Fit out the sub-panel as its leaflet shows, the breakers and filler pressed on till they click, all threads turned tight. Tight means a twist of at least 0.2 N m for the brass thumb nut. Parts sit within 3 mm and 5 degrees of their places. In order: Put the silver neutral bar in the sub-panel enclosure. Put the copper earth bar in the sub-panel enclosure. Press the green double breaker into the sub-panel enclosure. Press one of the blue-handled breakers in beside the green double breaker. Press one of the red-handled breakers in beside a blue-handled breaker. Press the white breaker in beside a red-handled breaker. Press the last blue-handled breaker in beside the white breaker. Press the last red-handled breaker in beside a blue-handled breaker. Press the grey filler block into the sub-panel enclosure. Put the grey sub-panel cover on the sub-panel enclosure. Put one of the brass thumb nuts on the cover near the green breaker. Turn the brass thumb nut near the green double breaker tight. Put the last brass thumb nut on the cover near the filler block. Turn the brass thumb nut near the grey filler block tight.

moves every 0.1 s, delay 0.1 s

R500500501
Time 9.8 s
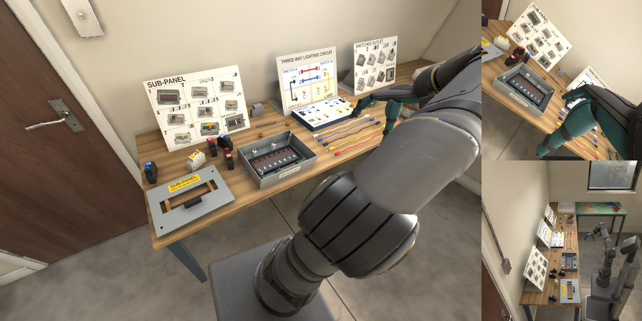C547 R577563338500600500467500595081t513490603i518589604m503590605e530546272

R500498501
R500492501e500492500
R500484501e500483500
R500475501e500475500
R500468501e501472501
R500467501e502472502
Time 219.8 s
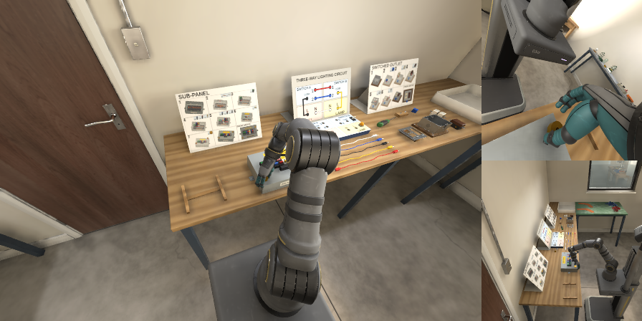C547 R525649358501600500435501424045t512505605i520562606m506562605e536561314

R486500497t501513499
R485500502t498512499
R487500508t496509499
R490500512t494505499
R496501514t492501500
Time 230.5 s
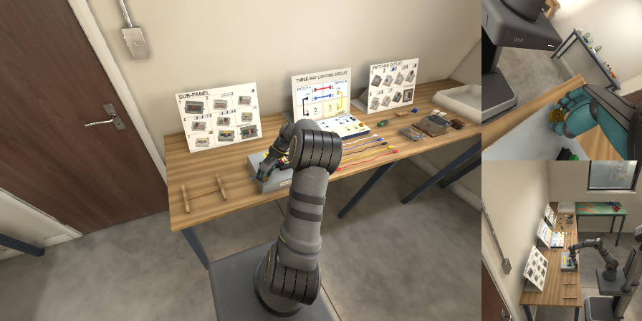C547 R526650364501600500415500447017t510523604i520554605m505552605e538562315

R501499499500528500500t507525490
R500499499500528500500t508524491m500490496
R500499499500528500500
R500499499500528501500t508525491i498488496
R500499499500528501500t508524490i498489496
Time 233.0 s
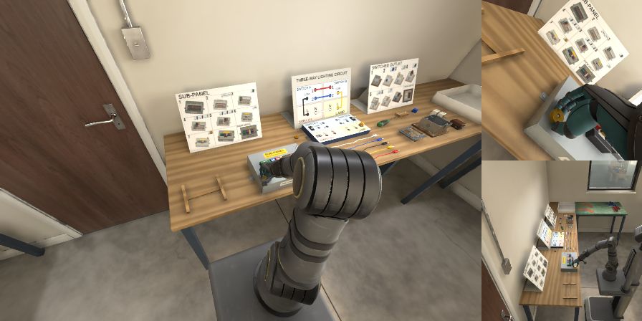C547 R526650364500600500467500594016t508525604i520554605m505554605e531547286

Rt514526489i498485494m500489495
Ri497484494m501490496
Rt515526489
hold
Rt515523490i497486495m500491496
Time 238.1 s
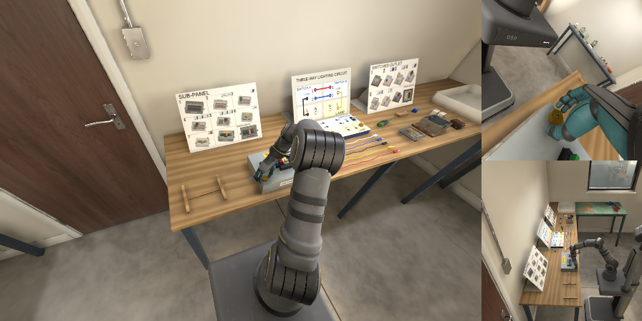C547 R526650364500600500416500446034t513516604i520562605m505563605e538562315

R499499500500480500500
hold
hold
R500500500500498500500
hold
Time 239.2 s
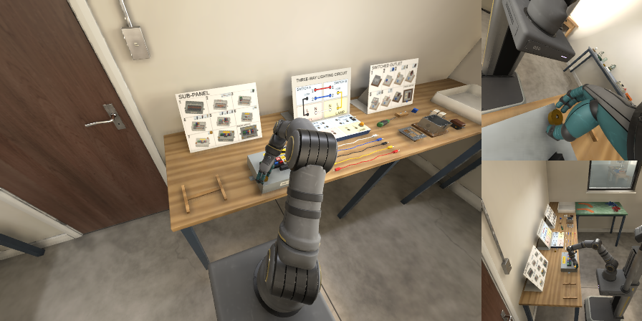C547 R526650364500600500434500425034t513516604i520562605m505563605e537565318

hold
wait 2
R500500500t500502500i500497500m500498500
Rt500507500i500491500m500492500
Rt500511500i500489500m500489500
Rt500504500i500497500m500498500
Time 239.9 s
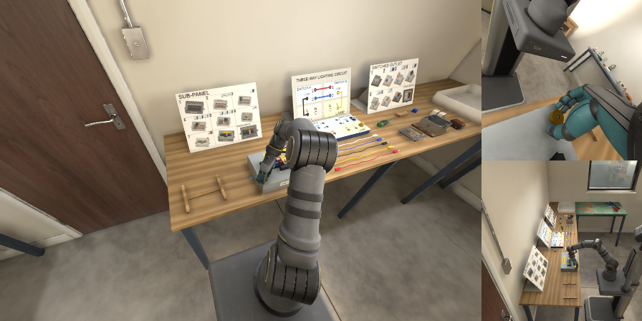C547 R526650364500600500434500425029t513518604i520559606m505560605e537565318

Rt501517495i499493497m500494497
Rt503531487i498486494m499488494
Rt505539479i497481491m499483491
Rt505537480i497482492
Rt506538479i496480492m500482492
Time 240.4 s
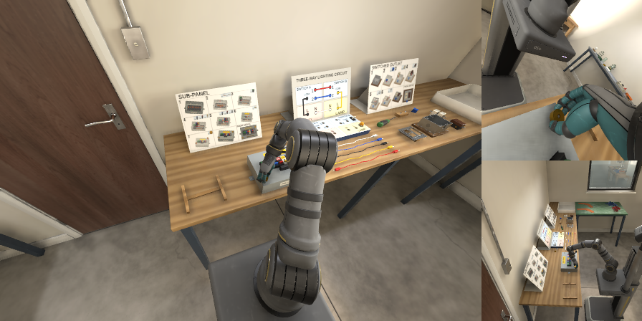C547 R526650364500600500434500425016t512525604i520553604m504554604e537565318

hold
Ri498479492
Ri501477490m502485492
R499499499500502500500
R499499499500509500500t504535482i494484493m502488494
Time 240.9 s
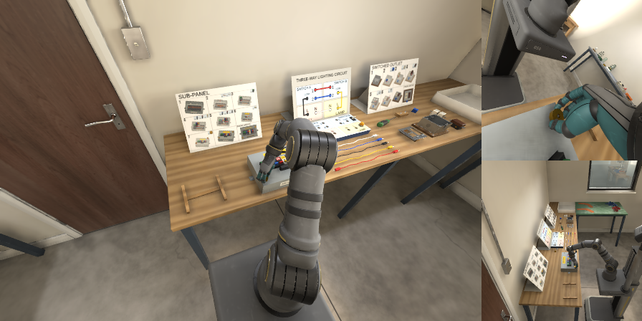C547 R526650364500600500434501425013t513525604i523551605m502551603e537565318

R499499498500517500500t503530485i492490496m502489495
R499499498500524500500t503527488i492491497m502491496
R499499499500527500500t504525489i495491496m502491496
R498500500499528500500t505524490
R498500500500528500500t507523491i496490496
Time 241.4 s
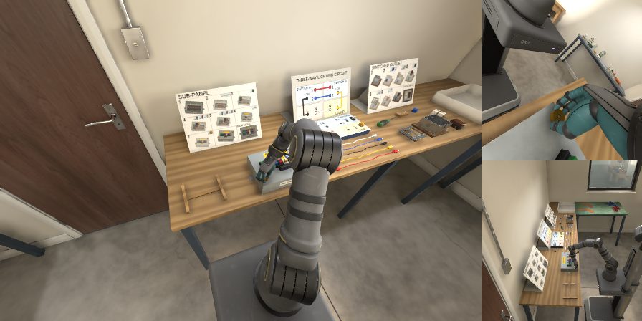C547 R526650364501600501419501441015t509525604i522551605m504554604e538563315

R498499500500528500500t509524491
R498499501500528500500t511526490i496488496m499488495
R500499500500523500500t512529488i497487495
R500499500500517500500t513530487i497486495m499488495
R500500500500512500500t514530487
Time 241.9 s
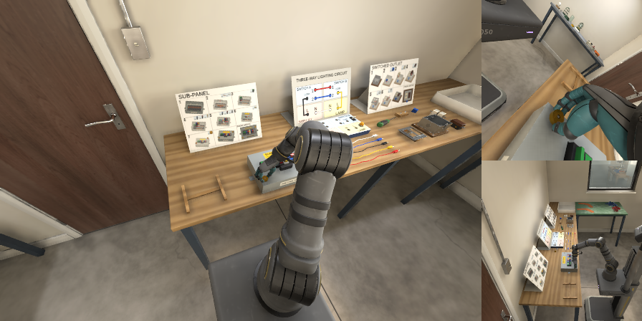C547 R526650364501600500403501475015t506525603i521552605m505553604e539559310

R500499500500511500500t516529487i497487495
R500499500500510500500
R500499500500510500500t517528488m499488495
R500499500500510500500t518527488i497488495
R500499500500510500500
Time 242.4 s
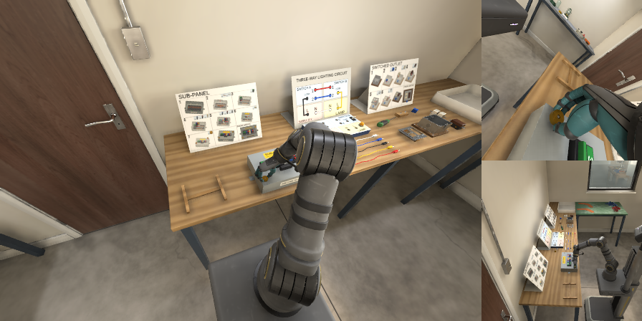C547 R526650364500600500401500490015t505525603i520551605m506554604e539557308

R500499500500510500500t519527488m499489495
R500500499500510500500t519527488
R500499498500510500500t520527488i497485494
R500499498500510500500
R500499496500510500500t519527487i497483493m500493497
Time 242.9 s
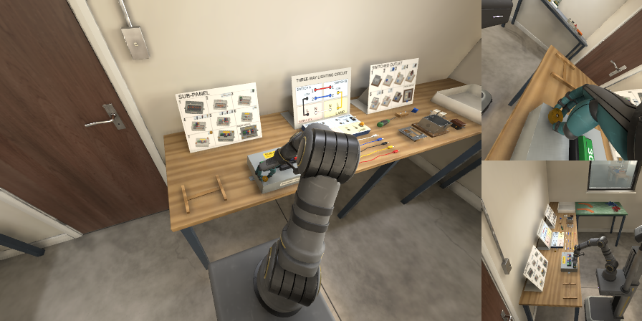C547 R526650365500600500400500503013t507526603i520554605m505550603e539556306

R500499495500510500500
R500499495500510500500
R500499495499510500500
R500499494499509500500
R500499494499510500500
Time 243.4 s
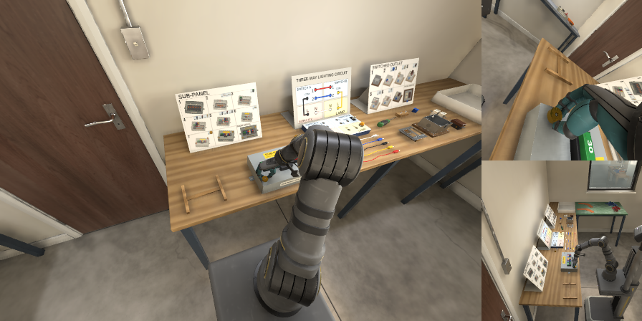C547 R526650365500600500401500515012t507527603i519554605m506550603e538555303

R499499494500515500500
R499499494500520500500
R499499494500520500500t508523490i499486495
R499499494499517500500
R499499494499513500500
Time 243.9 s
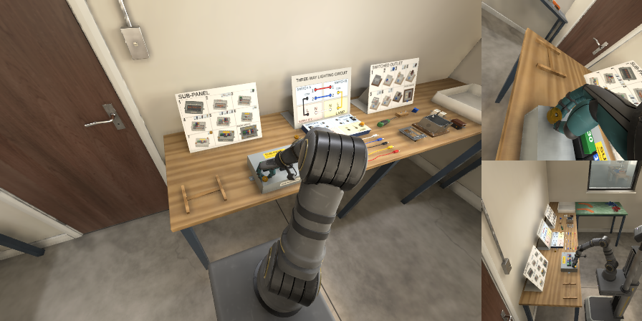C547 R526650365500600500407500536010t505529602i519554605m505549603e537553300

R500499495500511500500t512518493
R500499495500510500500t512516494i498488496
R500499495500509500500
Rt513517494i498485495m499491497
hold
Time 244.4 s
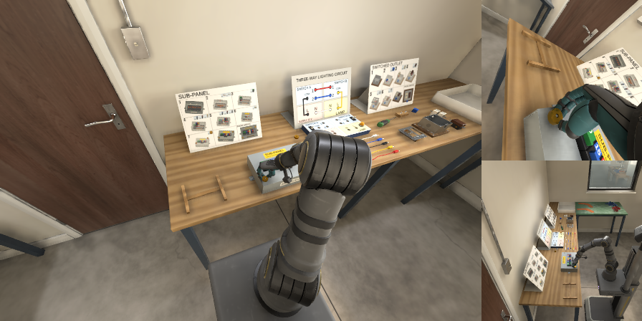C547 R526650365500600500413500550006t501533600i520553605m505550603e536551297

Rt513514496i498486496m500492497
Rt512508498i497489497m500494498
Rt511504500i497491497m500497498
Rt511500502i497493498m500498500
Rt510498502i498495498m500500499
R500500497t510489504i499502500m501507501
R500500498t510480504i500511500m501514501
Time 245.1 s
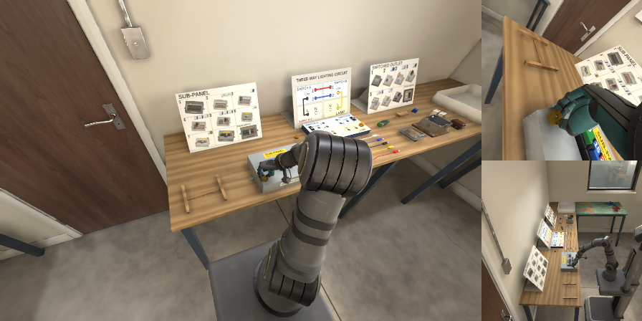C547 R526650365500600500415500553002t501536600i521553606m505550604e536551296

Rt510476504i500513499m500516501
R500501498t512474504
R499500500t512482501i500506500m500505500
Rt504494500
Rt500501500
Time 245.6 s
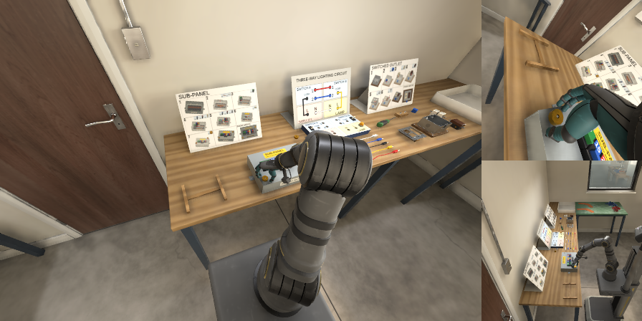C547 R526650365500600500415500553043t513511604i520566605m505566605e536551297

hold
hold
hold
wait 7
R500498500
R500495500
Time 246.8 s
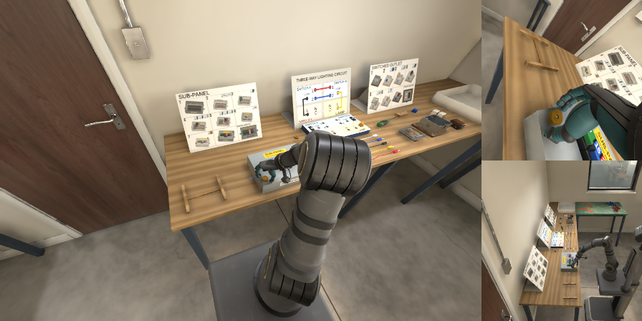C547 R526650365500600500415500553043t513511604i520567606m505566605e536551297

R500493500
R500491501
R500491501
R500491501
R500492500
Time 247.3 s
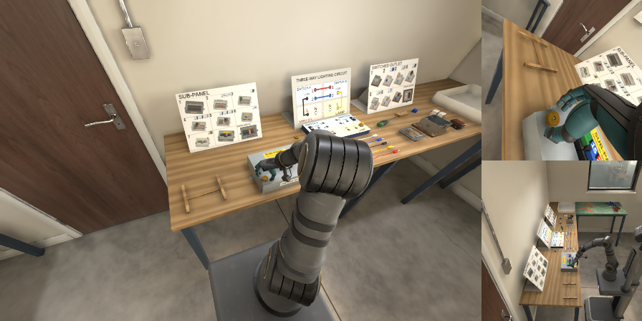C547 R526647365500600500415500553043t513511604i520567606m505566605e535550296

hold
hold
hold
hold
R500500501500495500500t500501500i500498500m500499500
R500500501500488500500t500511499i499494499m500495499
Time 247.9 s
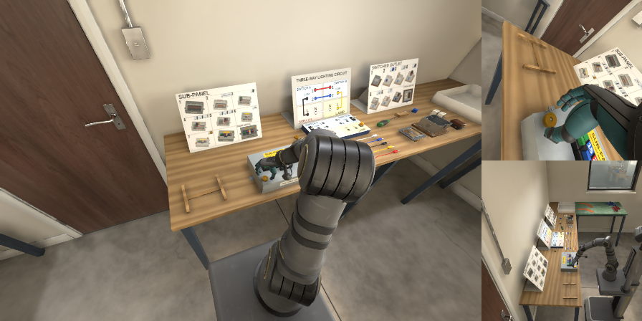C547 R526645365500600500415500553043t513511604i520567606m505566605e535550294

R501500500500476500500t499502500i500498500m500498500
R501500500500466500500t500508499i499496499m500496499
R501500499500457500500t501520495i499489498m500490498
R500500500500452500500t500505500i500497500m500498500
R500500499500449500500t500494501i501502501m500502501
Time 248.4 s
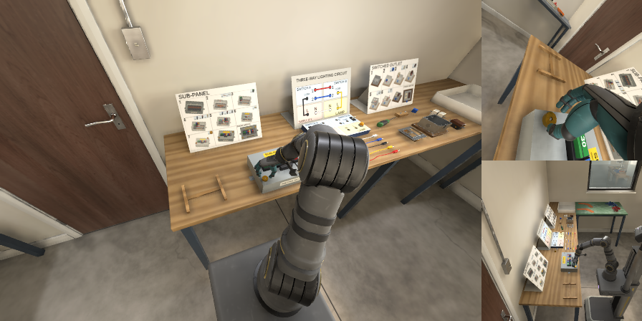C547 R526645365500600500402500522026t513522603i519560605m505561604e537553301

R500500499500448500500i501506501
R500500499499449500500
R500501499499450500500
R500503500499456500500
R501505500500464500500
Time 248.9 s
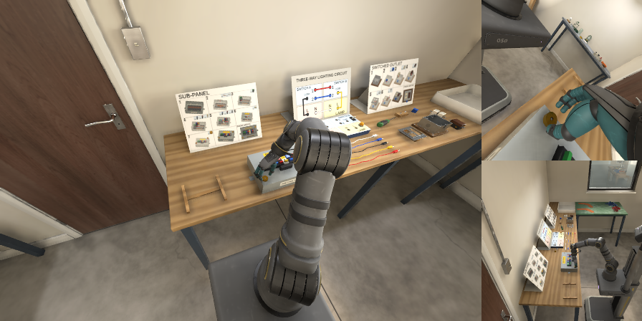C547 R526645364500600500413500451033t513517604i520563605m506562605e539560312

R500508500500477500500
R500510500500487500500
R500510500
R500508500
hold
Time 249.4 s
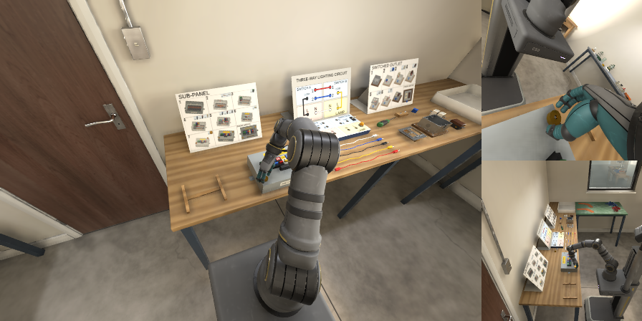C547 R526648364500600500434500425034t513516604i520563605m506562605e538565318

hold
hold
hold
Rt500506500i500495500m500495500
Rt500511500i500489500m500489500
Rt500511500i500488500m500489500
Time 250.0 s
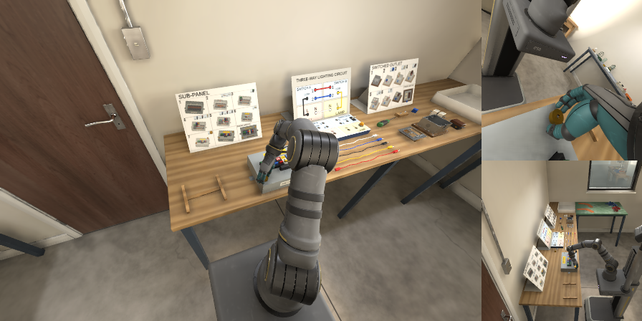C547 R526650364500600500435500424032t513517604i520562605m506562605e538565318

Rt500510498i499496499m500496499
Rt502523491i498492496m499492495
Rt504536481i497485493m499485491
Rt505538479i497483493m499483491
Rt505538478i497481492m499481491
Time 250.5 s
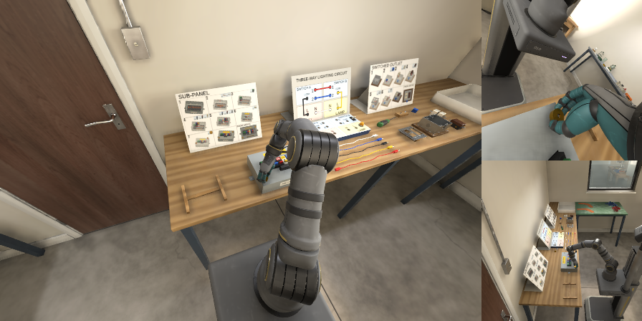C547 R526650364500600500434500424017t513526604i520555604m505554604e538565318

Rt505537479i497480492
hold
Rm504486493
hold
R498499499500504500500
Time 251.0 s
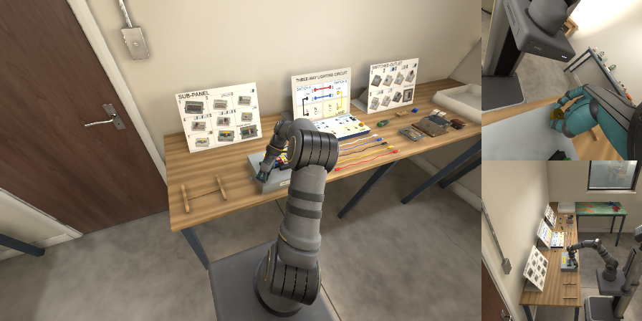C547 R526650364500600500434500424013t513526604i521554604m500551603e538565318

R498499499500513500500
R499499499500521500500
R499499499500526500500t504536480m503486493
R499499499500528500500
R498499499500528500500t507534482i495483493m502485493
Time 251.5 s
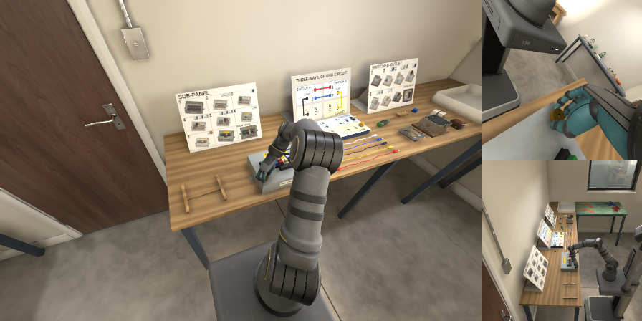C547 R526650364500600500420500440014t510526604i522553604m503553604e539563316

R498500499500528500500t508533483m501485493
R498500500500528500500t510532484i495484494
R499499500500529500500t511532484i497484494m501486493
R500499500500529500500t512532484
R500499500500529500500t513531485i497486495m499487494
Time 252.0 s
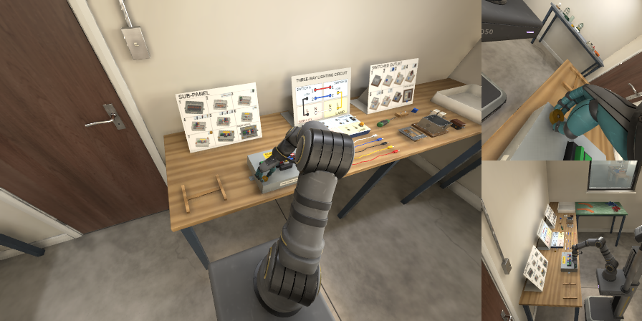C547 R526650364501600500403501475014t505526603i520552604m506554604e540559311

R500499500500528500500t515530486
R500499500500525500500t517529486i497487495
R500499500500520500500t519529487
R501499500500515500500
R500500498500494500500
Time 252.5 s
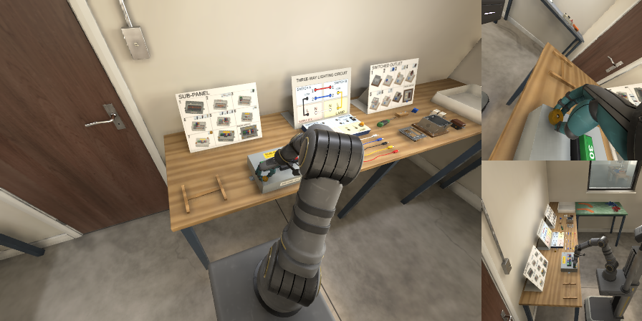C547 R526650365500600500401500510011t504528603i520553605m506551603e539555305

Rt518527487i498484494m499492497
hold
Rt518527486
hold
R500499498500500500500i497483493
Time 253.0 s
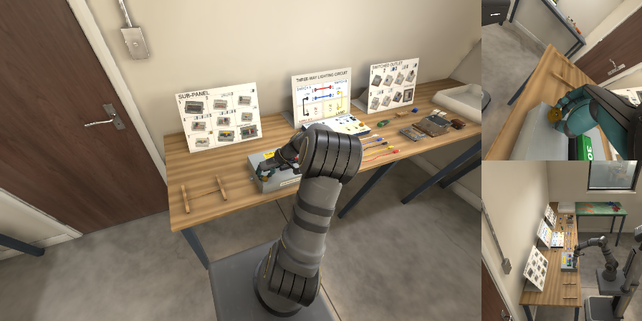C547 R526650365500600500400500503011t507528603i521554605m505549603e539556305

Rt518527486
Rm499494497
R500499497500500500500i496482492
hold
Rt512519492i497486495m500497498
Rt503505499i500495499m500501501
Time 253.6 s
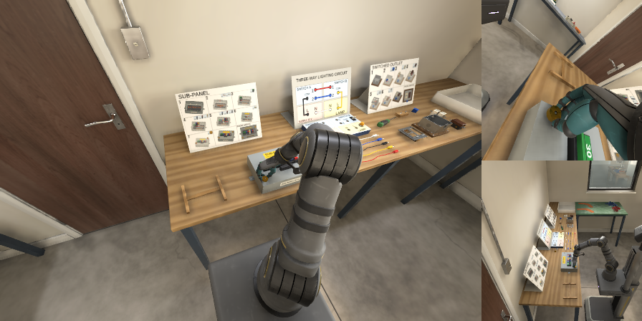C547 R526650366500600501400500504009t510529603i519555605m504545601e539556306

Rt499499500i502500500m500504502
R499499496t500498500i501501500m500504502
Rt501498500i501501500m501505501
Rt501498500i501502500m501506501
Rt502492501i500506500m501511502
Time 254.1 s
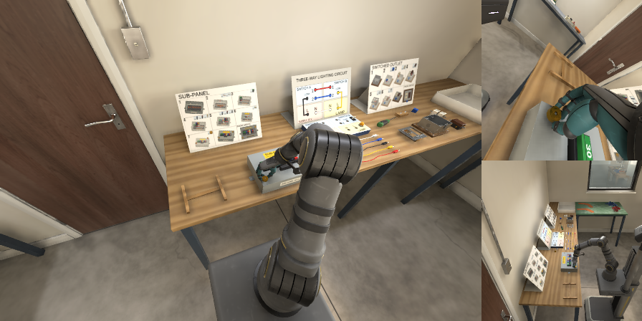C547 R526650366500600501400500504015t508526603i521558605m504548602e539556306

Rt504488501i500508500m501516503
Rt505488501i499505500m501514502
Rt503494500i499501500m500506501
Rt501500500i499498500
Rm500498500
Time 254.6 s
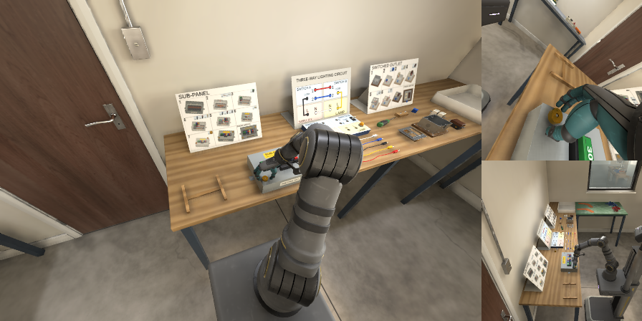C547 R526650365500600501400500504037t513514604i520564605m505564605e539556306

Ri500499500
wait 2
R499500496t500503500i500497500m500497500
R499500493499499500500t500508500i500491500m500491500
R499500493t500504500i500497500m500498500
Rt501517496i499492498m499492497
Rt500499500i500496500m500497500
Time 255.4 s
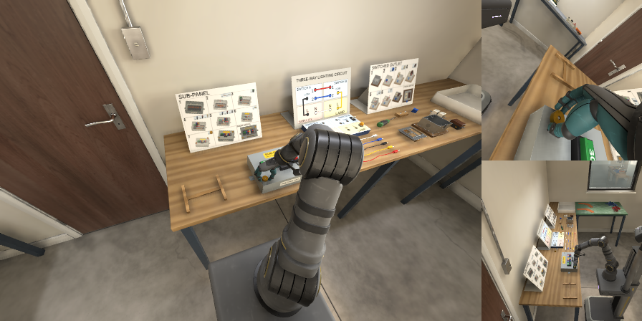C547 R526650363500600500400500503024t513520604i520557605m506557605e539555305

Rm500496500
Ri500498501m500502501
Rt502517496i499495498m500495498
Rt504532487i498488494m499487493
R500500500t506541478i497482491m499480490
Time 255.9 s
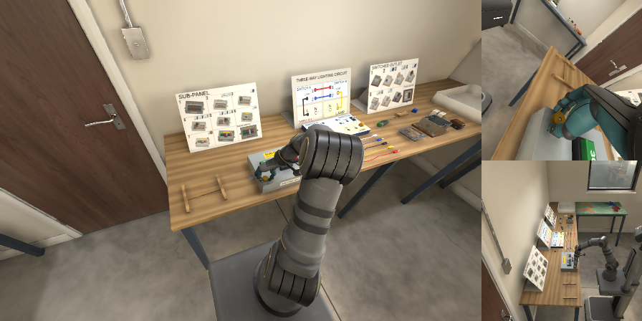C547 R526650363500600500400500503020t513521604i520551605m505556605e539555305

Rt504538479i498485493m499480490
Rt499531483i498487494m499479490
Rt498518489i499489495m499484492
Rt497515492i499490496m499486494
Rt496510496i501491498m498489496
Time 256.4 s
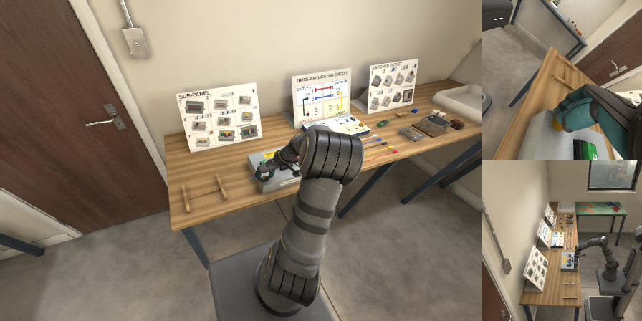C547 R525650362500600499400500502000t520542598i517545602m506550603e539555305

Rt494505499i501493499m497491497
R503498502t493498502i500496500m497495499
R504495503t492494503i500497499m499496499
R504493503t492492503i500498499m500497499
R504490503t492490503i500499499m500498499
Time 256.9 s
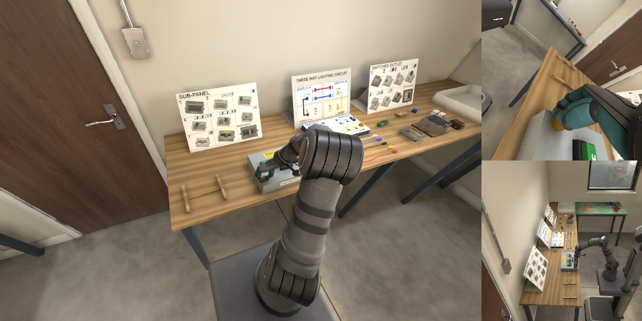C547 R525649363500600499400500502000t521542600i520548605m505550605e539555305

R503489503t492490504m500498499
R503490503t492490503m500498499
R502492503t493493502i500500501
Rt498494501i500504501m500501500
hold
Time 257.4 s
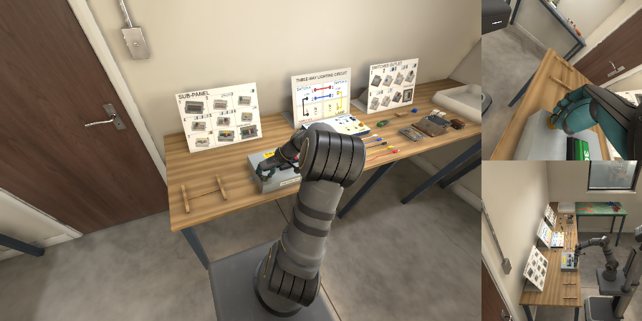C547 R526646363500600500400500503005t514531603i520548605m505550605e538554303

Rt499497501
hold
Rt500498500i500502500m500502500
R500500501500497500500t500493500i500507500m500507500
R500500501500492500500t500489500i500511500m500511500
R500500501500486500500
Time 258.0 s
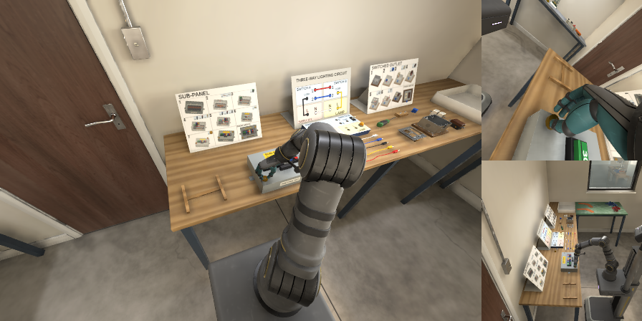C547 R526645363500600500400500502016t513525604i520553605m505554605e538554303

R500500501500482500500
R500500502500480500500
R500500502500479500500
R500500502500479500500
R501500502500479500500
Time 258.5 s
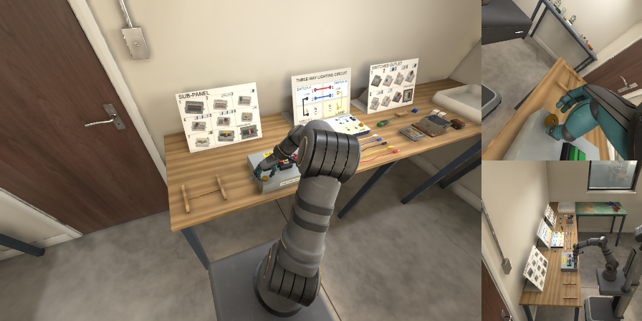C547 R526645364500600500402500479034t513516604i520563605m505563605e539557307

R501500502500480500500
R500500502500482500500
R500500501500487500500
hold
hold
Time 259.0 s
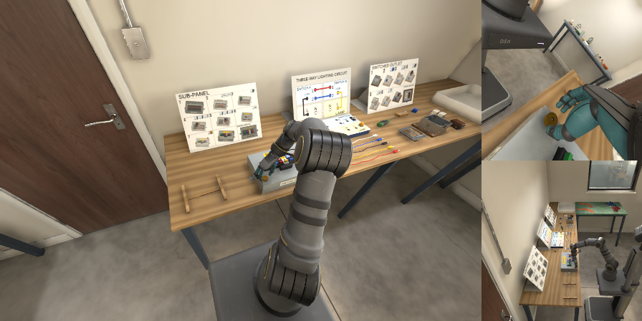C547 R526645364500600500411500455034t513516604i520563605m505563605e539560312

R500499500500499500500
hold
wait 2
R500504501
R501509501
R501512500
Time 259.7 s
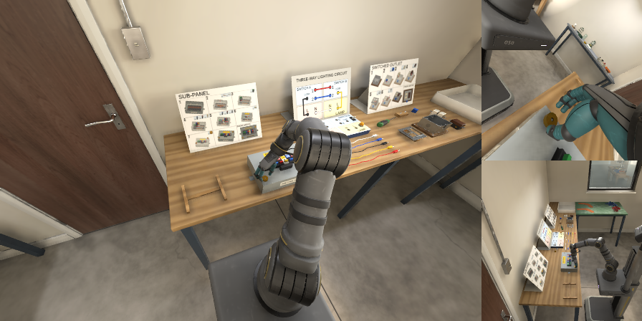C547 R526645364500600500413500451034t513516604i520563605m505563605e539560312

R501512500
R500508500
R500505500
hold
hold
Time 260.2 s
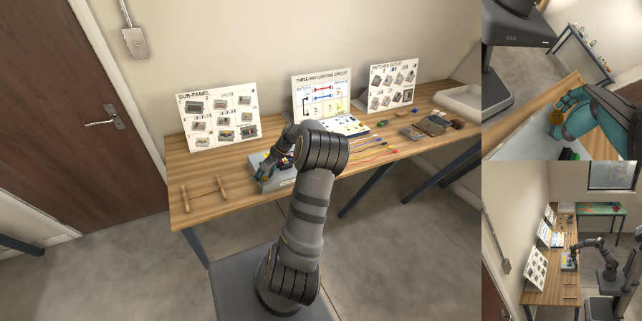C547 R526649364500600500413500451034t513516604i520563605m505563605e540562314

hold
Rt500503500i500497500m500498500
Rt500509500i500492500m500492500
Rt500504500i500496500m500496500
Rt501511498i500495499m500495499
Rt503524492i499490497m500491496
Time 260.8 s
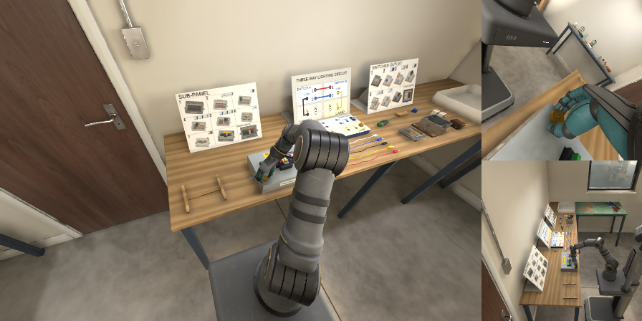C547 R526650364500600500413500451024t513520604i520557605m505558605e540562314

Rt505537482i498483494m499484493
Rt505537480i498484494m499485493
Rt505538479i497481492m499483492
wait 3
R498499500
hold
hold
Rt508536480i499482493m500485493
hold
hold
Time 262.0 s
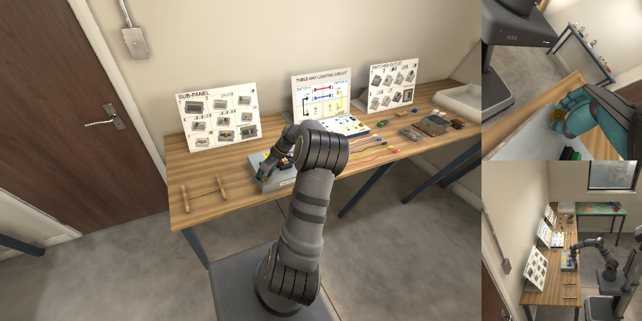C547 R526650364500600500413500451017t511525604i518554604m505554603e540562314

R498499499500506500500t507535481
R498499499500512500500
R499499499500517500500
R499499500500518501500t507535482i499484494m499485494
R498499500500519501500t509534482
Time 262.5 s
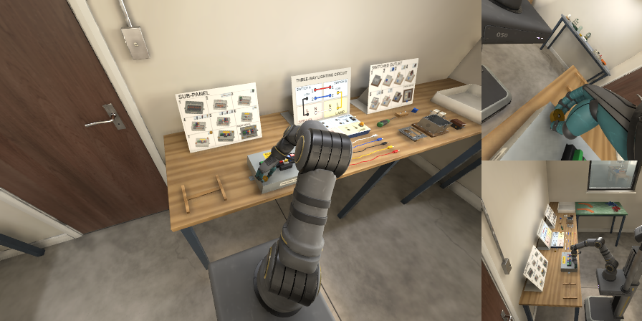C547 R526650364500600500409500460017t510525604i519554604m506554604e540561312

R498499500500519500500t510534483
R498499500500519500500t510532484i497486495m498485493
R498499500500519500500t511530486i496488496m498486494
R498499500500519500500t513529487i496489496
R498499500500519500500t513528488i497490496m498487494
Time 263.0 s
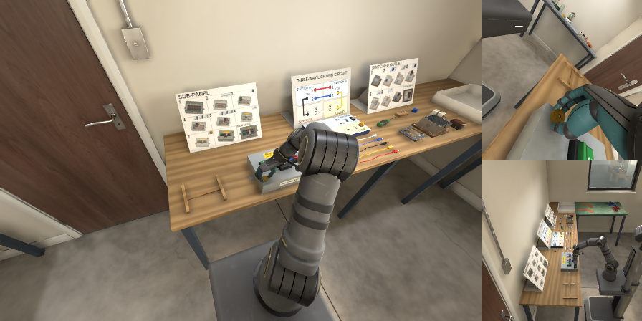C547 R526650364500600500401500484016t507525603i521552604m506555604e540558309

R499499502500515500500i498491497
R499499503500512500500t507528488
R499499503500509500500t507530487i498491497m499486494
R499499503500508500500t507530486m499485493
R499499503501508500500
